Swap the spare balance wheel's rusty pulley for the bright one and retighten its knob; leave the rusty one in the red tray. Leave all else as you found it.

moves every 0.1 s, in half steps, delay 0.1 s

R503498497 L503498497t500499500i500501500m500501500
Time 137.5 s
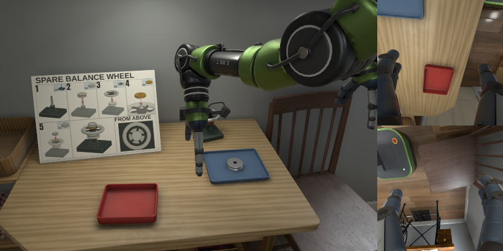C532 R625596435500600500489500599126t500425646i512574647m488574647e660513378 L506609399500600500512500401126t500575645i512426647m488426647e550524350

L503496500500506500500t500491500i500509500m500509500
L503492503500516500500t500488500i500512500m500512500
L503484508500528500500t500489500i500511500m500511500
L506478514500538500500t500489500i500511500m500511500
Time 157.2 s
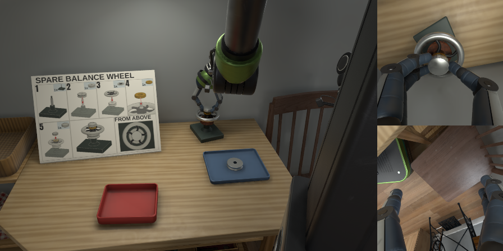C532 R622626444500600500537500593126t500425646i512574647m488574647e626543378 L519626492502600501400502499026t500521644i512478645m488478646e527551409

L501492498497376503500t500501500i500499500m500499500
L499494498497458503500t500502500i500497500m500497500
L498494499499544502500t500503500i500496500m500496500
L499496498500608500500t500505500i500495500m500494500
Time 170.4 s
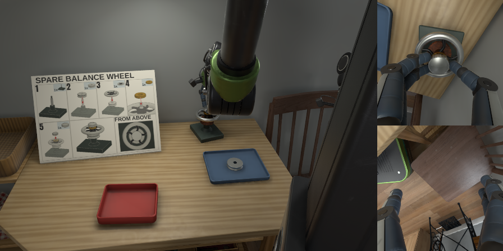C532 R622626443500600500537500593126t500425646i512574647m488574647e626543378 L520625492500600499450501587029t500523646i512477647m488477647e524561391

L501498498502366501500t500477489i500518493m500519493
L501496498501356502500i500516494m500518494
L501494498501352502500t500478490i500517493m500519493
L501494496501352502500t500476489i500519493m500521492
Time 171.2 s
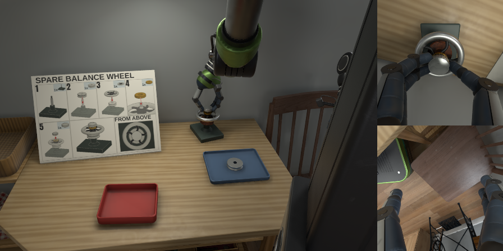C532 R622626443500600500537500593126t500425646i512574647m488574647e626543378 L520625491501600501412501453028t500523644i512478646m488477646e527544416

L498494499498536501500t500502500i500496500m500496500
L499496498498602499500t500503500i500495500m500495500
L501496496500634500500t500511500i500489500m500490500
L500496494499644502500t500511501
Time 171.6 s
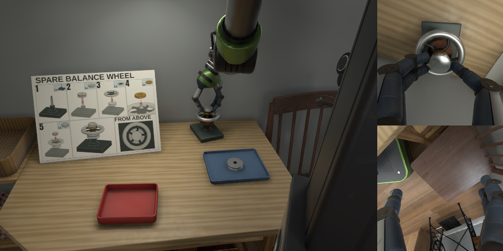C532 R622626444500600500537500593126t500425646i512574647m488574647e626543377 L520625492501600500401501484039t500528645i512472646m488472646e527549411

L501496496501648502500t500508501i500493501
L501496498501648502500
L500498500502648501500t500495500i500505500m500505500
L500498500504646501500t500488500i500512500m500511501
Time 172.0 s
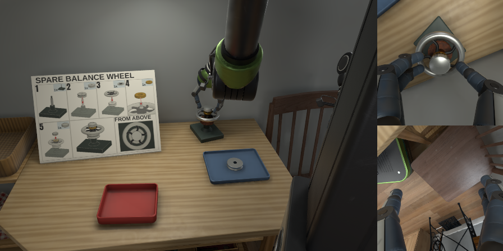C532 R622626444500600500537500593126t500425646i512574647m488574647e626543378 L520625492501600498420502560052t500535646i512465647m488466646e525559396

L500496500504628501500t500488500i500512500m500511501
L500496500504554501500t500488500i500512500m500511500
L498496499504470499500t500496499i500502499m500502499
L499498498502404499500t500489496i500508497m500509497
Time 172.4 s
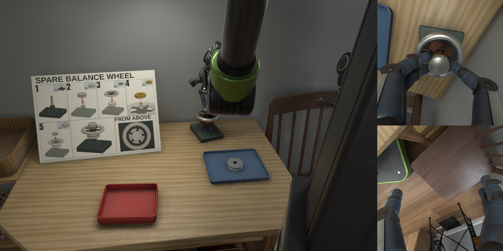C532 R622626443500600500537500593126t500425646i512574647m488574647e626543378 L520625492500600499452501588030t500523646i512477647m488476647e523561391

L499498498502370501500t500478490i500517494m500518493
L501496498501358502500t500470485i500523491m500525490
L501494498501352502500m500524491
L501494496501350502500m500524491
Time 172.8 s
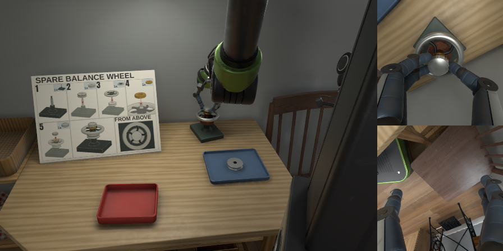C532 R622626444500600500537500593126t500425646i512574647m488574647e626543378 L519625492501600500406501534026t500521644i512479646m488478646e526556400

L501494498499350502500t500477490i500518494m500520493
L501494498499350502500t500491497i500507498m500508498
L501492498497360503500t500501500i500499500m500499500
L501492498499432504500t500502500i500498500m500498500
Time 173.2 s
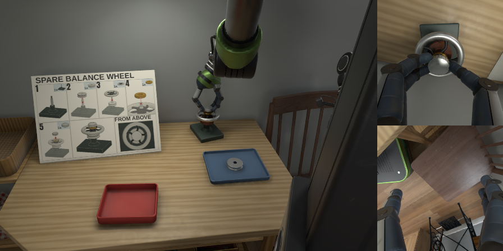C532 R622626443500600500537500593126t500425646i512574647m488574647e626543378 L520625491501600501410502456028t500523644i512478646m488477646e527545416

L498494499499520502500t500502500i500497500m500496500
L499496498499592502500t500502500i500496500m500495500
L499496496498630499500t500510500i500489500m500490500
L499494496499642502500t500512501i500489501
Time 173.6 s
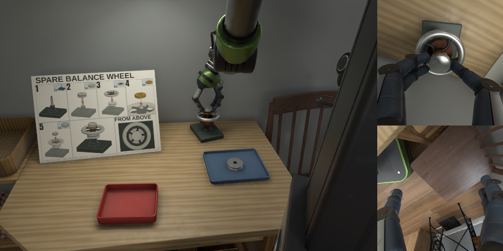C532 R622626444500600500537500593126t500425646i512574647m488574647e626543377 L520625492501600500402501480037t500527645i512473646m488472646e527549411

L499496496499646502500t500509501i500492501m500493501
L501496498501648502500
L501498498501648502500t500497500i500504500m500503500
L500498500504646501500t500488500i500512500m500512500
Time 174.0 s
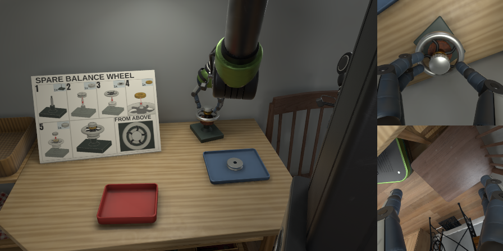C532 R622626444500600500537500593126t500425646i512574647m488574647e626543378 L520625492501600498418502557053t500535645i512465647m488466647e526558397

L500498500504640501500i500512500
L500496500504606499500t500488500i500512500m500512500
L499496502504564499500i500505500m500505500
L500496500t500490497i500508498m500508498
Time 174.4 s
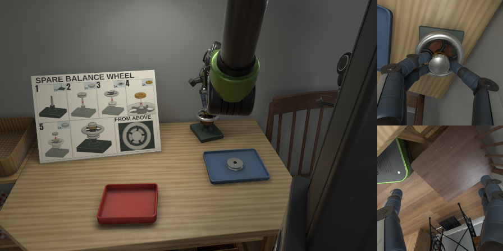C532 R622626444500600500537500593126t500425646i512574647m488574647e626543378 L520625492500600499468501595030t500524646i512477647m488477647e523562389

Lt500479491i500516494m500517494
Lt500471484i500525489m500525489
Lt500472486
L501496498502498501500t500472486i500526490m500526490
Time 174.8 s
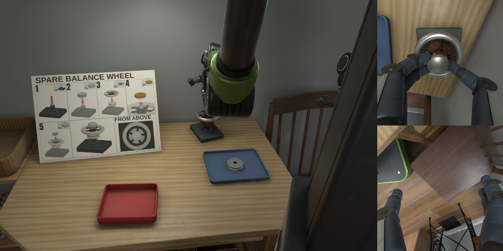C532 R622626444500600500537500593126t500425646i512574647m488574647e626543378 L520625492500600500472500596026t500521644i512478646m488477646e522562389

L499496496502466501500i500526490
L499496496500424500500
L499496496500384500500
L499496496499364502500
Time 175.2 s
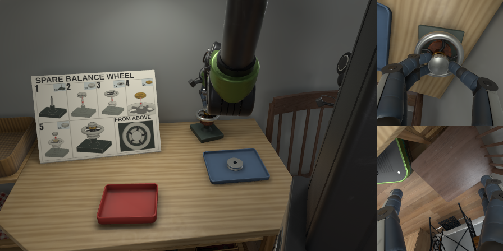C532 R622626444500600500537500593126t500425646i512574647m488574647e626543378 L520625492501600499444501583026t500521644i512478646m488478646e524561392

L499494496501354502500
L499494496501352504500
L499494496501350504500
L499494496499350504500t500474488i500523491m500523491
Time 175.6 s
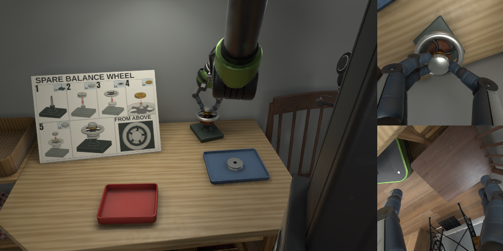C532 R622626444500600500537500593126t500425646i512574647m488574647e626543378 L519625492501600500402501517026t500521644i512478646m488478646e527554403

L501494496499352502500t500488496i500511497m500511497
L501494496499356502500t500501500i500500501m500499500
L501494496498416501500t500502500i500498500m500498500
L499496498498502501500t500502500i500497500m500497500
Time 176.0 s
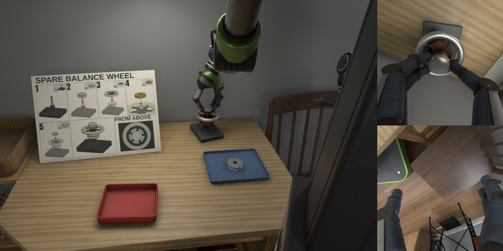C532 R622626443500600500537500593126t500425646i512574647m488574647e626543378 L520625492501600501413501451029t500524645i512478647m488477646e527546415

L499496498498580499500t500502500i500496500m500496500
L501496498500624500500t500509500i500490499m500490500
L501496496500640500500t500513500i500489499m500490500
L501496496501644502500t500509501i500492500
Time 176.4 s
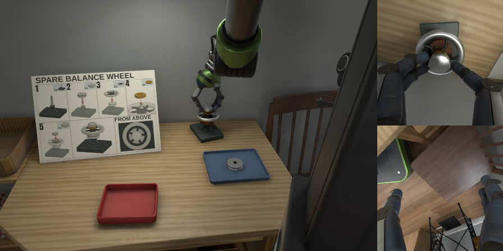C532 R622626444500600500537500593126t500425646i512574647m488574647e626543377 L520625492501600500400501495045t500531645i512469646m488469646e527551408

L499496498501644502500
L501498498501646502500t500499500i500501500m500502500
L500498500502646501500t500490500i500511500m500511500
L501498498504642501500t500488500i500512500m500512500
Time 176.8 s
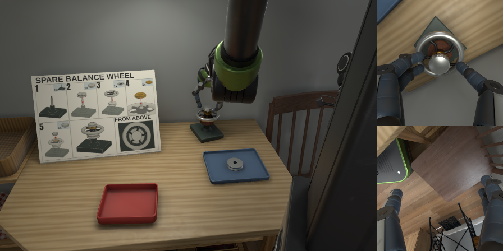C532 R622626444500600500537500593126t500425646i512574647m488574647e626543378 L520625492501600498427502568048t500534645i512467646m488469646e525559395

L500496500504582501500t500488500i500512500m500512500
L499496498504494501500t500488500i500512500m500511500
L501496498504418499500t500496499i500503499m500503499
L501498498502376501500t500488495i500509497m500511496
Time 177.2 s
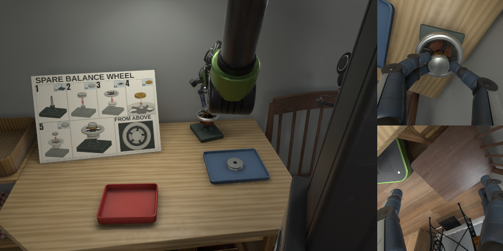C532 R622626443500600500537500593126t500425646i512574647m488574647e626543378 L520625492500600499440501580029t500524646i512478647m488477648e524561392

L499498498502360501500t500478489i500516493m500518492
L499496498501356502500t500471485i500521491m500523490
L499496498501354502500t500473487m500523491
L499494496499354502500t500474488i500520492m500522492
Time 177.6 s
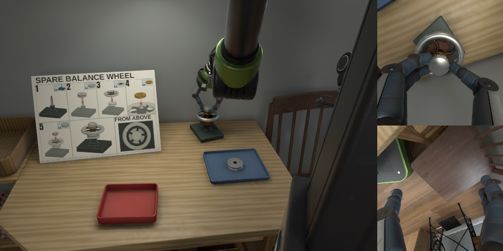C532 R622626444500600500537500593126t500425646i512574647m488574647e626543378 L519625492501600500401501517026t500521644i512479646m488478646e527554403

L501494496499352502500t500488496i500510497m500510497
L501494496498356501500t500501500i500500501m500499500
L499494498497416503500t500502500i500498500m500498500
L499494498497502503500t500502500i500497500m500497500
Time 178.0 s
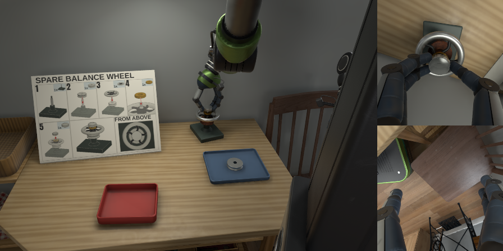C532 R622626444500600500537500593126t500425646i512574647m488574647e626543378 L520625492501600501416501446030t500524644i512477646m488477646e527543418

L499496498499580502500t500503500i500496500m500496500
L501494498500622500500t500510501i500490500m500490500
L499494496500638500500t500512501i500489500m500490500
L499496496499644502500t500509501i500492500
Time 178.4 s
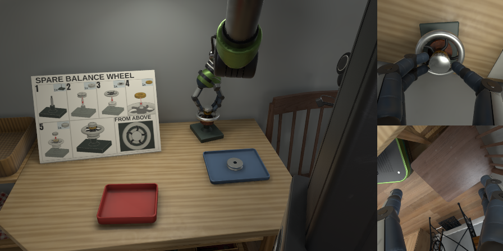C532 R622626444500600500537500593126t500425646i512574647m488574647e626543377 L520625492501600500400501495046t500532645i512469646m488469646e527551408

L499498498501646502500t500504500
L501498498501646502500t500498500i500501500m500501500
L500498500502644501500t500489500i500510500m500510500
L502496499504642501500t500488500i500512500m500511500
